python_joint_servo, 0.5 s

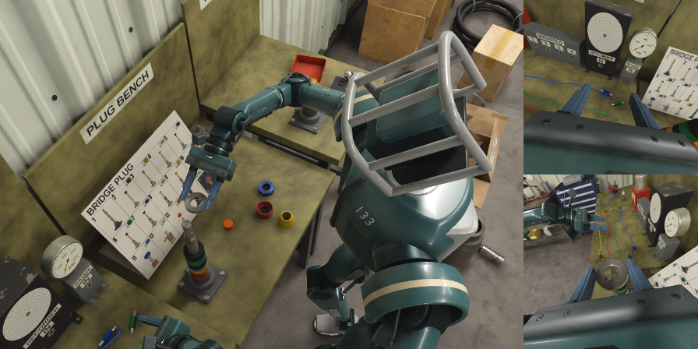R joints 45 52 -39 121 -97 52 -11, 471 -93 372, 41 78 -47, 88 -47 0, 54. L joints 49 54 -59 105 -143 36 35, 601 194 280, 80 -37 -46, -42 -91 1, 69. Torso joints 453. Base. Camera 324 502 1299, -1 -58 -81, -100 3 -1
right.servo_j([0.788, 0.907, -0.683, 2.104, -1.695, 0.906, -0.188])
right.gripper.move(0.054)
left.servo_j([0.861, 0.937, -1.022, 1.835, -2.498, 0.622, 0.614])
left.gripper.move(0.069)
torso.move(0.453)
base.move(0.000, 0.000, 0.000)

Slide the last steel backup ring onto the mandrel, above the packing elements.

right.servo_j([0.833, 0.745, -0.780, 2.008, -1.845, 0.911, -0.143])
right.gripper.move(0.048)
left.servo_j([0.861, 0.937, -1.022, 1.836, -2.498, 0.622, 0.614])
